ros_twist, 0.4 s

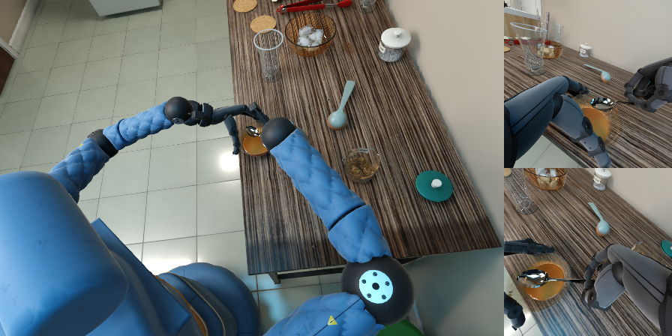R 634 -21 70, -19 37 -91, 90 -31 -32, 0, tips 17 36 107, 24 51 108, 6 44 65, -13 42 58. L 640 82 48, 0 -77 -64, -100 0 -1, 96, tips 18 29 112, 29 -106 124, 6 -105 125, -17 -101 121. Camera 345 -272 741, 27 37 -89, 64 -76 -13

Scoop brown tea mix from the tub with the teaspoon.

right_twist: {linear: {x: 0.000, y: 0.000, z: 0.000}, angular: {x: 0.00, y: 0.00, z: 0.00}}
right_gripper: {position: 0.000}
right_thumb: {thumb_x: 0.000, thumb_y: 0.000, thumb_z: 0.000}
right_index: {index_x: 0.000, index_y: 0.000, index_z: 0.000}
right_middle: {middle_x: 0.000, middle_y: 0.000, middle_z: 0.000}
right_ring: {ring_x: 0.000, ring_y: 0.000, ring_z: 0.000}
left_twist: {linear: {x: 0.000, y: 0.000, z: 0.000}, angular: {x: 0.00, y: 0.00, z: 0.00}}
left_gripper: {position: 0.096}
left_thumb: {thumb_x: -0.002, thumb_y: 0.001, thumb_z: -0.002}
left_index: {index_x: 0.000, index_y: 0.000, index_z: 0.000}
left_middle: {middle_x: 0.000, middle_y: 0.000, middle_z: 0.000}
left_ring: {ring_x: 0.000, ring_y: 0.000, ring_z: 0.000}
